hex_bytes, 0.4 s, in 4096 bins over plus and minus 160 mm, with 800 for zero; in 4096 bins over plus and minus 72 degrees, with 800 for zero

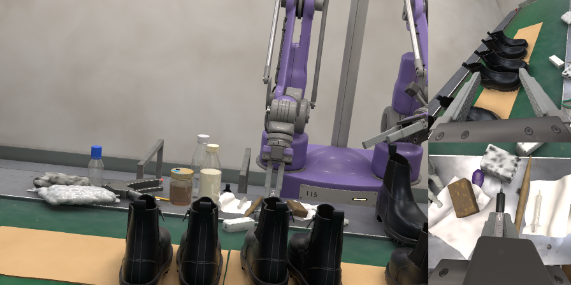R 194 525 1643, -8 90 -43, -98 0 19, 15. L 393 299 1412, -82 28 -50, -39 38 84, 71. Camera 1310, 2 23 97, 100 -8 0

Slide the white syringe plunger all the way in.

A377F059683B7FD8FFFFF95BAAF74380C831814E06
